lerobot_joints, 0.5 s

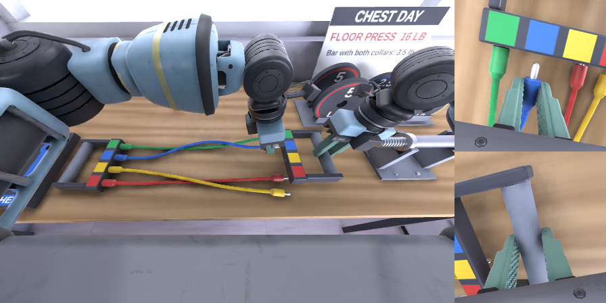R joints 136 65 -100 125 101 -78 58, 428 -253 54, 0 19 -98, 2 -98 -19, 26. L joints 128 5 -90 95 94 -75 1, 443 -110 63, 0 -26 -97, -100 0 0, 16. Torso joints 302. Base. Head 0 57. Camera 215 0 389, 54 0 -84, 0 -100 0
{"right_j1.pos": 136.1, "right_j2.pos": 65.3, "right_j3.pos": -100.0, "right_j4.pos": 125.0, "right_j5.pos": 100.5, "right_j6.pos": -78.4, "right_j7.pos": 57.6, "right_grip.pos": 24, "left_j1.pos": 127.8, "left_j2.pos": 4.9, "left_j3.pos": -89.6, "left_j4.pos": 95.2, "left_j5.pos": 93.8, "left_j6.pos": -75.5, "left_j7.pos": 0.6, "left_grip.pos": 15, "t1.pos": 302.2, "forward.pos": 0.0, "left.pos": 0.0, "turn_left.pos": 0.0, "pan.pos": -0.1, "tilt.pos": 57.3}

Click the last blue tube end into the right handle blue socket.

{"right_j1.pos": 136.1, "right_j2.pos": 65.5, "right_j3.pos": -99.9, "right_j4.pos": 125.0, "right_j5.pos": 100.7, "right_j6.pos": -78.3, "right_j7.pos": 57.5, "right_grip.pos": 1, "left_j1.pos": 126.8, "left_j2.pos": 4.2, "left_j3.pos": -90.2, "left_j4.pos": 94.7, "left_j5.pos": 92.9, "left_j6.pos": -74.8, "left_j7.pos": 1.1, "left_grip.pos": 0, "t1.pos": 302.2, "forward.pos": 0.0, "left.pos": 0.2, "turn_left.pos": 0.0, "pan.pos": -0.2, "tilt.pos": 57.2}
